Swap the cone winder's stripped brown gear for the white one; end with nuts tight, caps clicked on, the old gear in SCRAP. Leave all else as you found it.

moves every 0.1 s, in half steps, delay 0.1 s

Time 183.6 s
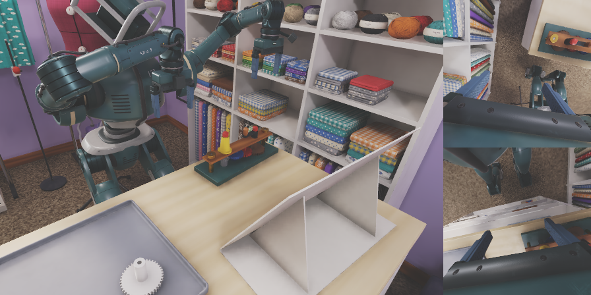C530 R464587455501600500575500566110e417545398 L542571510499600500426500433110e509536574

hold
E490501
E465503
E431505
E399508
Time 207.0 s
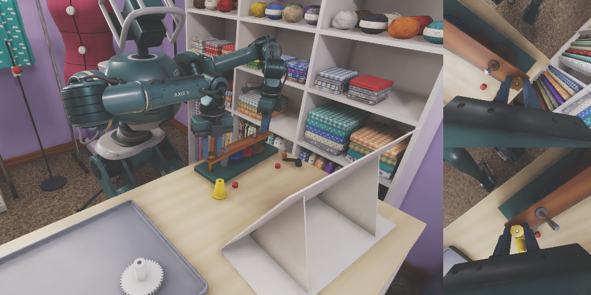C530 R495609426501600500593499537025e434552382 L540609471499600500540500592025e545553547

R497498500500492500500 L500500500500492500500
R497498500500454500500 L500500500500454500500e496488502
R497498500500412500500 L500500500502414501500
R497498500500390500500 L500500500502392501500
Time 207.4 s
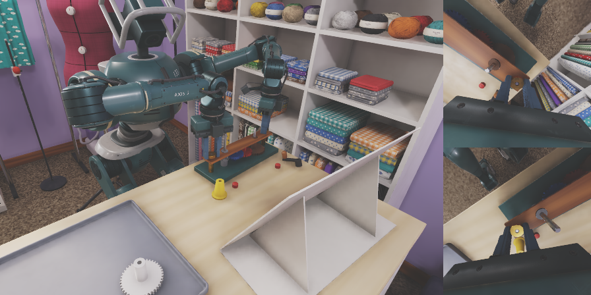C530 R495609426501600500588499548025e434553382 L540609471499600500528500596025e545552547

R497498500500386500500e502518494 L500500500503386503500e494482498
R497498500500386500500 L500500500503386503500
R497498500500386500500 L500500500503386503500
R497498500500386500500e501516496 L500500500504386501500e491482495
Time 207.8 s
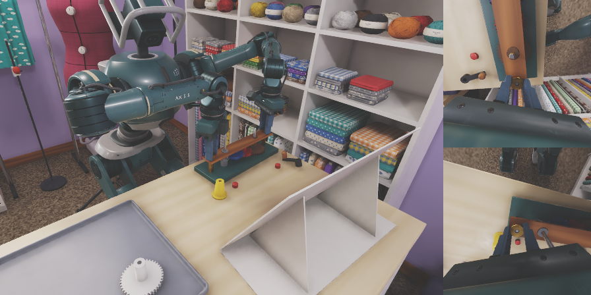C530 R495609426501600500527500596025e435557381 L540609471499600499451500587025e544549547

R497498500500386500500 L500500500503386503500
R498498499500386500500 L500500500503386503500e491478495
R498498499500386500500 L499500502505386504500
R498498499498384499500e500512497 L499500502503386505500e489478494
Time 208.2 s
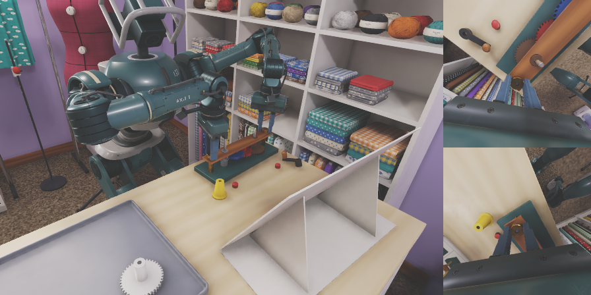C530 R495609426500600500449500586025e436561380 L541609471501600499403501524025e542545547

R498498499498384499500 L497500500502386504500
R498498499500386500500 L497500500502388504500e488478495
R498498499500386500500 L497500500502386504500e494490498
R498498499498386499500 L497500500502386504500
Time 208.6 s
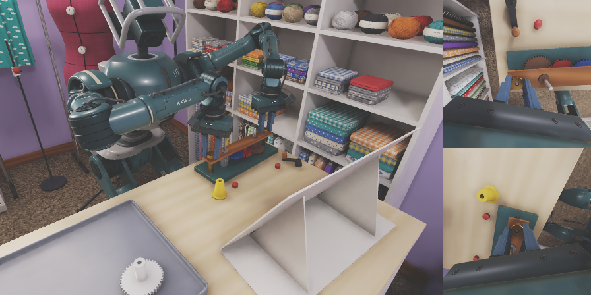C530 R495609426500600500402500522025e437564380 L541609471501600500416501445025e540541546

R498498499500386497500e501510498 L497500500502386504500e500500500
R498498499501386498500 L497500500502386504500e504506501
R500498500500386500500 L497500500502386504500
R500498500498388499500 L497500500502386504500e502504501
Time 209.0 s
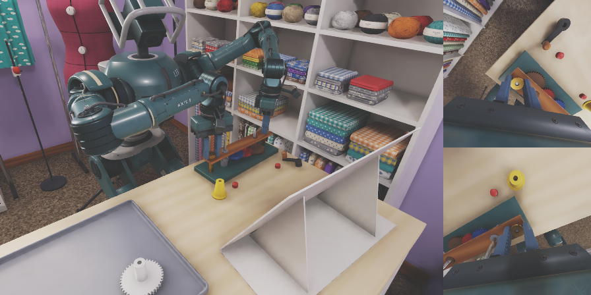C530 R495609426500600500418500443025e437567380 L541609471500600500483500401025e540540546

R500498500500388497500 L497500500502386504500
R500498500501386498500e503510500 L497500497502386504500
R500498500500392500500 L497500497503392503500
R500498500500420500500 L497500497502420501500
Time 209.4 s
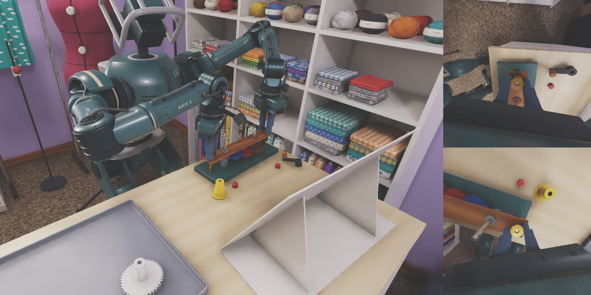C530 R495609426501600500484500401025e438570380 L541609471500600500561500421025e539539546

R500498500500460500515 L497500497502460501515
R500498500500526500500 L497500497499528502500
R498500499500588500500e497488500 L498500499498588499500
R500502500500618500500 L502500501498618499500
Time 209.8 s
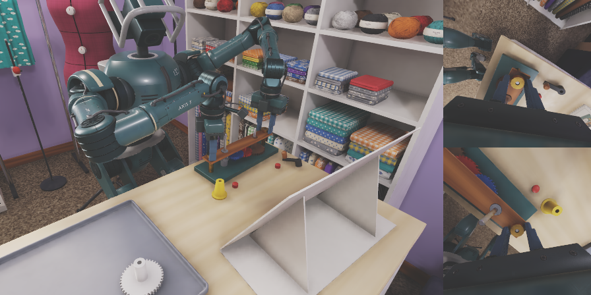C530 R495608426501600500512500401038e439570380 L540609471500600500580500440036e538537545

R499500502500624500500e494484501 L502500501498624499500e512526505
R500500500500624500500 L502500501498624499500
R500500500500626500500 L500500500498626499500
R500500500503626500500e494484501 L500498500497624497500e510520503
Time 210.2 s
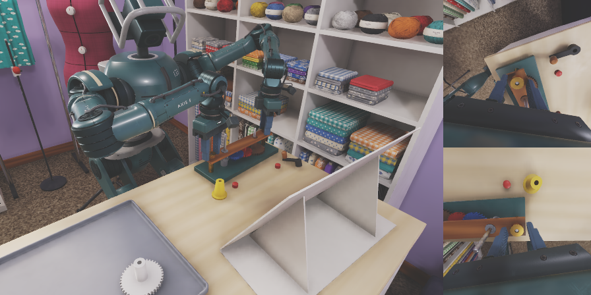C530 R495609426501600500432500426040e438567380 L540609471499600500506500400040e541543546

R500500500503626500500 L500500500497624497500
R498498499500624500500 L500500500498626499500e507516501
R500500500500624500500 L500502500498626499500
R500500500502624501500e497482503 L500500500498624499500
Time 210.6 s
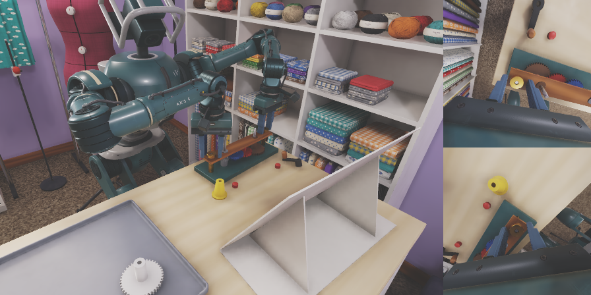C530 R495609426501600500400501507040e437565380 L540609471499600500426500433040e543548547

R500500500502626501500 L500500500498624499500
R501500498500626500500 L503500500497624497500e504512501
R500500500500626500500 L502500501497626497500
R499500502502624501500e495478503 L499498502497624497500
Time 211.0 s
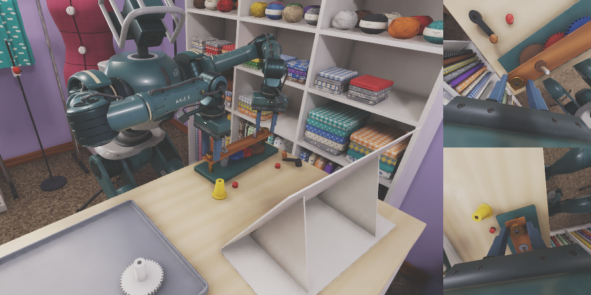C530 R495609426501600500444501583040e436561380 L540609471499600500401499516040e545552547

R500500500502624501500 L500500500498624499500
R501500498500624500500 L500502500498624499500e506516499
R500500500500624500500 L500502500498624499500
R500500500500624500500e493478505 L500500500497626497500e503510500
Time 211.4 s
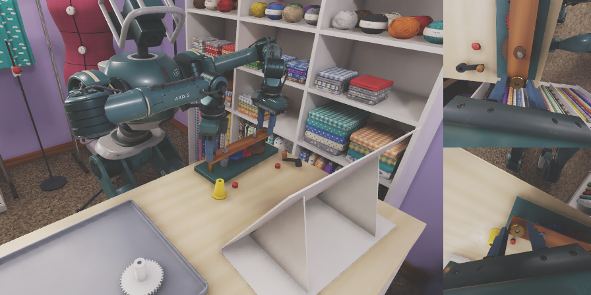C530 R495609426501600500529500596040e435557381 L540609471499600500451499587040e546555547

R500500500500624500500 L500500500497626497500
R500500500500626500500 L500500500497624497500
R500500500501624498500e493476505 L500500500498624499500e504512498
R500500500501624498500 L500500500498624499500
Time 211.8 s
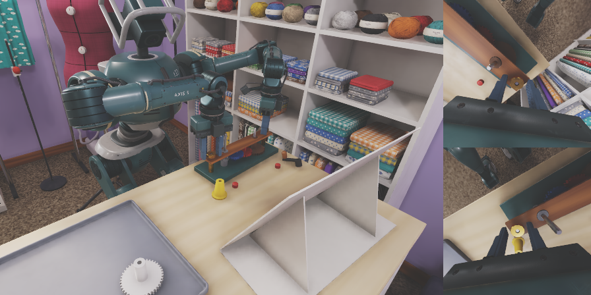C530 R495609426501600500593500537040e434553382 L540609471499600500538500593040e547558547

R498498499502618501500 L500500500498618499500e503508497
R500500500502588501500 L500500500498588499500
R502500501500552500500 L500500500498552499500
R500500500500522500500 L500500500500522500500
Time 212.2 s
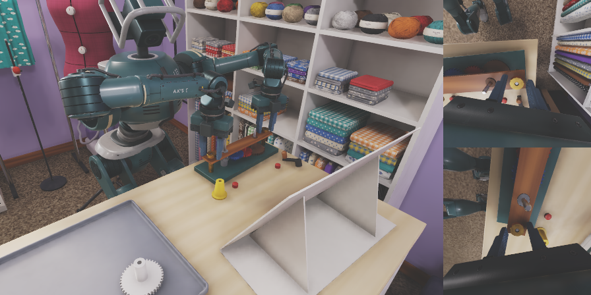C530 R495608426501600500591500459040e433548383 L540609471499600500593500538040e547560546

L500500500500508500500
hold
hold
R500500500500500500460 L500500500500498500460
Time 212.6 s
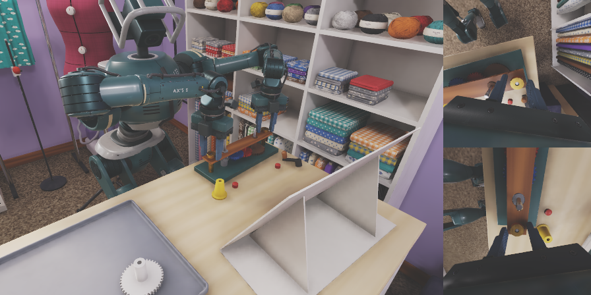C530 R495608426501600500587500450040e433548384 L540609471499600500596500528040e548561546

hold
hold
hold
hold
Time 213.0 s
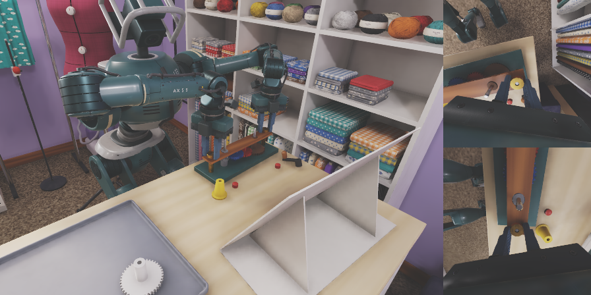C530 R495608426501600500587500450026e433548384 L540609471499600500596500528026e548561546

hold
R500500500500492500500 L500500500500492500500
R499500502498450499500e501504498 L500500500500450500500
R499500502498404499500 L500500500502404501500
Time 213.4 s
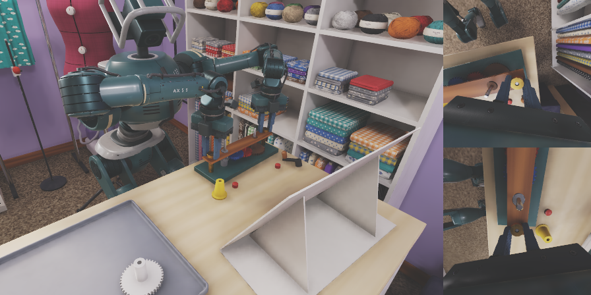C530 R495608426501600500588500452025e433548383 L540609471500600500595500530025e548560546

R499500502500380500500 L500500500502382501500e496486502
R499500502500376500500 L500500500503376503500
R499500502500374500500e502520494 L500500500503374503500e494482501
R499500502500374500500 L500500500503374503500
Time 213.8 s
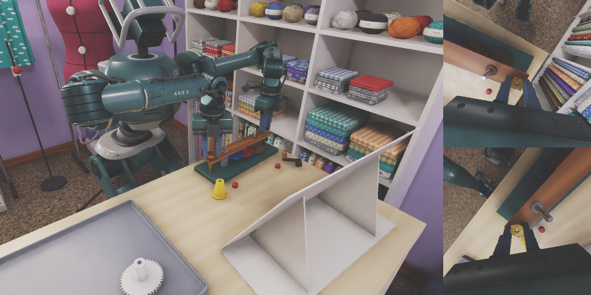C530 R495608426501600500597499526025e434553382 L540609471500600500548500588025e547558547

R497500500500374500500 L500500500502376501500
R497500500500374500500e502520494 L500500500503376503500e496484502
R497500500500374500500 L500500500503376503500
R497500500500376500500 L502500501503376503500
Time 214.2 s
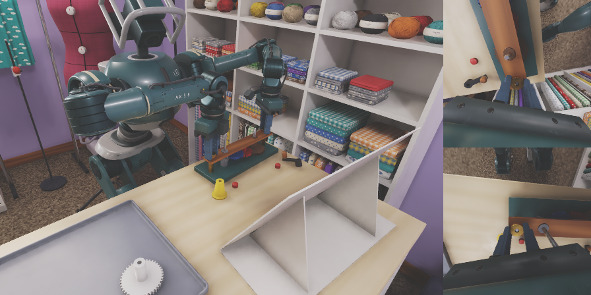C530 R495608426501600500540500592025e435557381 L540609471500600500461500592025e546555547

R497500500500376500500e501518496 L502500501503376503500e494482501
R497500500498374499500 L499500502503374503500
R497500500498374499500 L499500502505374504500
R497500500500374500500e501516496 L499500502503376505500e494482498
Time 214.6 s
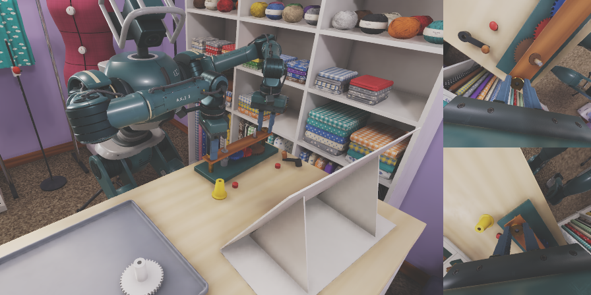C530 R495608426501600500454500589025e436561380 L540609471501600499404501527025e545552547

R497500497500374500500 L499500502502376504500
R498500499498376499500 L499498502502376504500e491480498
R498500499498374499500 L499498502502374504500
R498500499498374499500e501512498 L497498500502376504500e491480498
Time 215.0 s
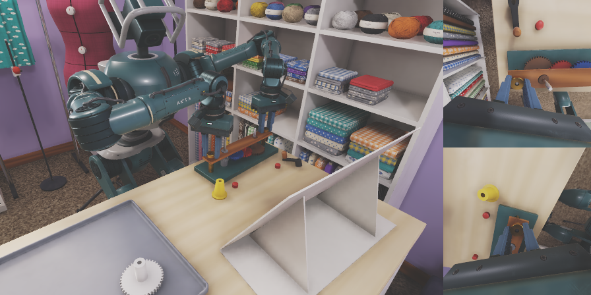C530 R495608426501600500402501519025e437564380 L541609471501600500419501442025e543548547

R498500499498376499500 L497498500502376504500
R498500499498376499500 L497498500502376504500e488478498
R498500499500374497500 L497498500502374504500
R500500500500376497500e501510498 L497498500502376504500e487476497
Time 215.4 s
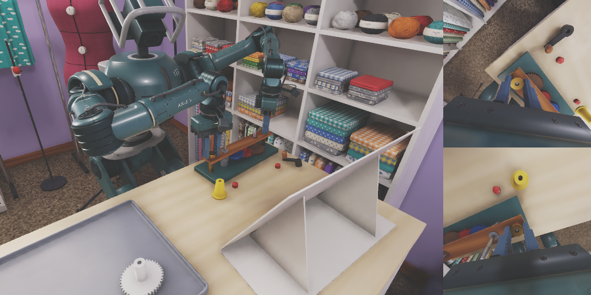C530 R495608426500600500424500435025e438567380 L541609471500600500495500400025e541544546

R500500500498376499500 L498498499502376504500
R500500500498382499500 L497498497503382503500e487474494
R500500500500412500500 L497498497502412501500
R500500500500456500515 L497498497502456501515
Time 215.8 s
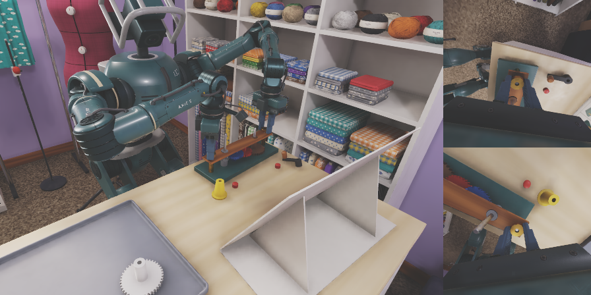C530 R495608426501600500502500400025e438570380 L541609471500600500574500433025e539539546

R500500500500526500500 L497500497499528502500
R500500500500588500500e496488499 L498500499500588500500e510516503
R500500500500618500500 L502500501498618499500
R500500500500624500500 L502498501498624499500e512522505
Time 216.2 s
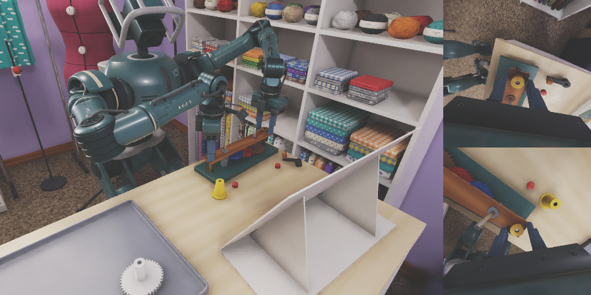C530 R495608426501600500492500400040e438570380 L540609471500600500567501426040e539540545

R500500500500626500500 L500500500498626499500
R500500500500626500500e494484501 L500502500498626499500e512522502
R500500500500624500500 L500502500497624497500
R500500500500624500500 L502500501497624497500e509520505
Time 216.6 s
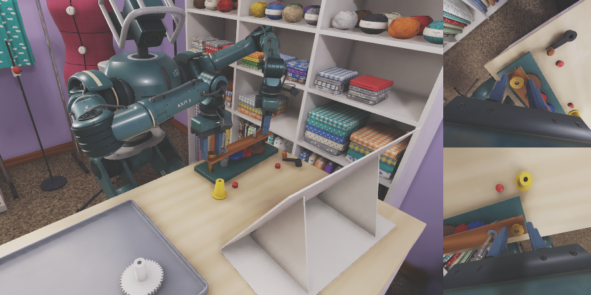C530 R495608426501600500417501444040e438567380 L540609471499600501484500401040e542544546

R500500500503624500500 L500500500498624499500
R500500500503626500500e494482501 L500500500498624499500e507516501
R500500500502624501500 L500500500498624499500
R500498500499624502500 L500500500498624499500
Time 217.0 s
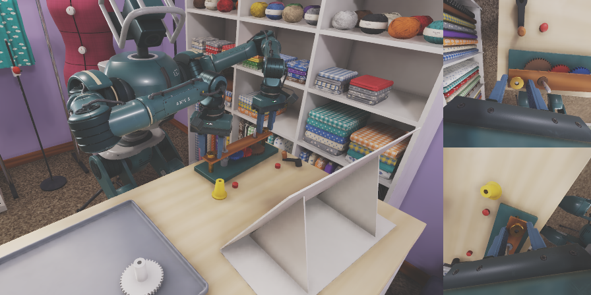C530 R495608426501600501405501530040e436564380 L540609471499600500413500451040e544549547

R500500500500624500500e496480502 L500500500498624499500e506516499
R500500500500624500500 L500500500498624499500
R498500499500626500500 L500500500497626497500e504514501
R500500500502624501500 L502502501497626497500
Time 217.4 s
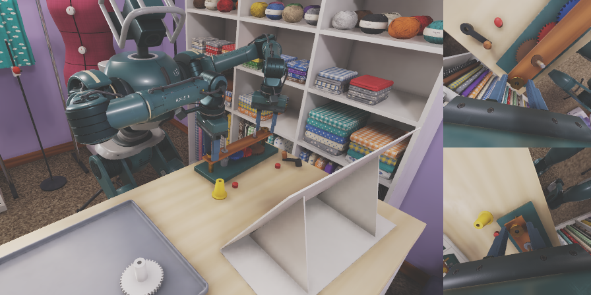C530 R495608426501600500463501593040e436560380 L540609471499600500407499538040e545552547

R500500500502624501500e495480503 L502500501498624499500e504514501
R500500500500624500500 L500500500498624499500
R500500500500624500500 L500500500498624499500e504512498
R500500500501624498500 L500500500497624497500
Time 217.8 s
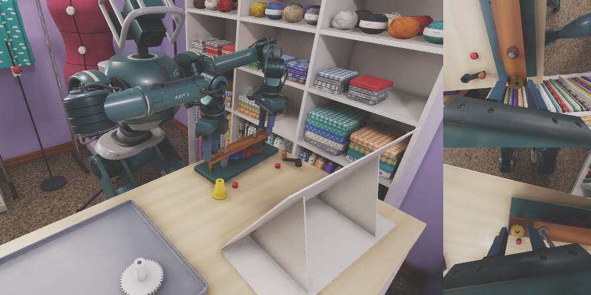C530 R495608426501600500550500587040e435556381 L540609471499600500472499596040e546556547

R500500500500626500500e492476506 L500500500497624497500e504510501
R500500500500626500500 L499500502498626499500
R500498500500624500500 L500500500498626499500
R500500500500618500500e494476508 L501500498498618499500e503510500
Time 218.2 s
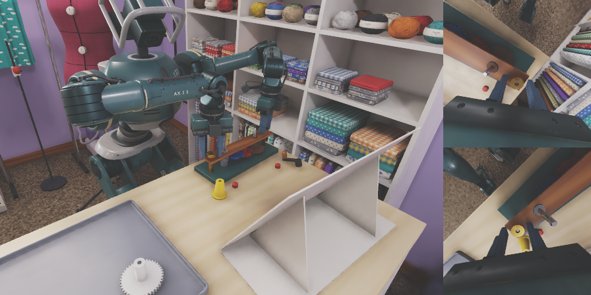C530 R495608426501600500599499515040e434551382 L540609471500600500557500582040e547558547

R500500500500588500500 L500500500498586499500
R500500500501552498500 L500500500498552499500
R500500500501522498500 L500502500500524500500
R500500500500508500500 L500500500
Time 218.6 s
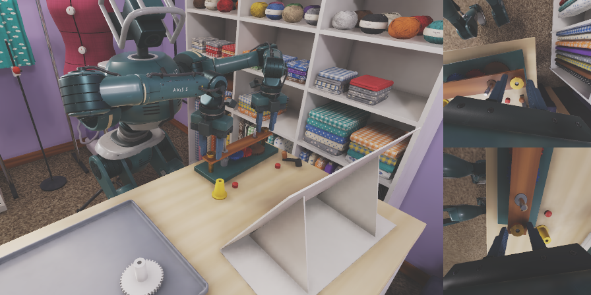C530 R495608426501600500588499453040e433548384 L540609471500600500595500531040e547560546

hold
hold
R501500498500498500460 L500500500500498500460
hold
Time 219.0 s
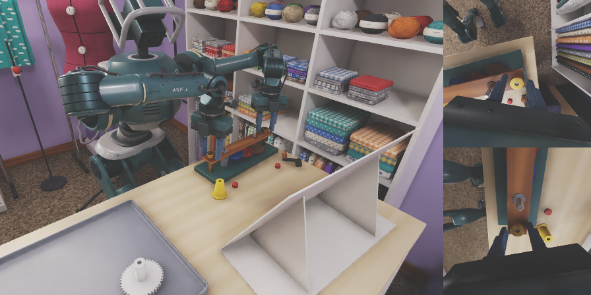C530 R495608426501600500586499450040e433548384 L540609471500600500596500528040e548561546

R500500500 L500500500500500500500
hold
hold
hold
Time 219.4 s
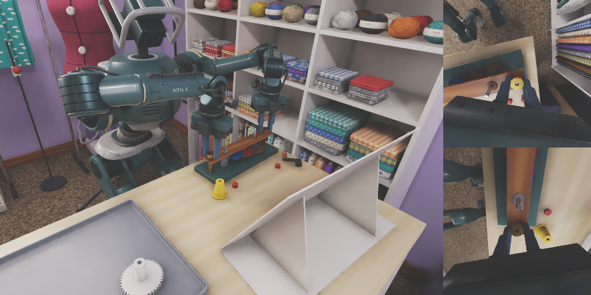C530 R495608426501600500587499450026e433548384 L540609471500600500596500528025e548561546

R500500500500492500500 L500500500500492500500
R500500500500450500500 L500500500500450500500
R500500500500406500500e502516494 L500500500502404501500e499488502
R499500502500380500500 L500500500502380501500
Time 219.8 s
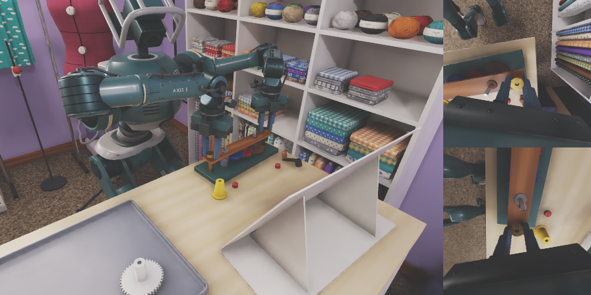C530 R495608426501600500593499463025e433549383 L540609471500600500591500541025e547560546

R499500502500376500500 L500500500503376503500e496484502
R499500502500376500500 L500500500503376503500
R499500502500376500500e502518494 L500500500503376503500e496484499
R497500500498374499500 L502500501502376501500
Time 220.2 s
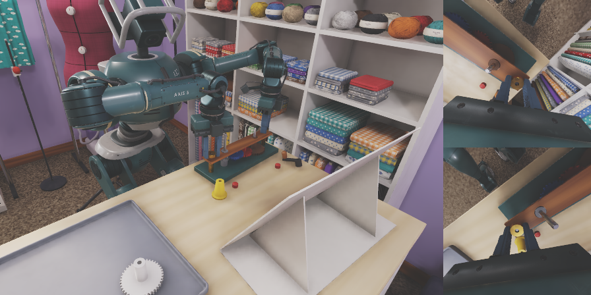C530 R495608426501600500588499547025e434554382 L540609471500600500527500596025e547557547

R497500500498374499500 L502500501503374503500e494484501
R497500500500376500500 L502500501503376503500
R497500500500376500500e505520497 L502500501503374503500
R497500500500376500500 L502500501503374503500
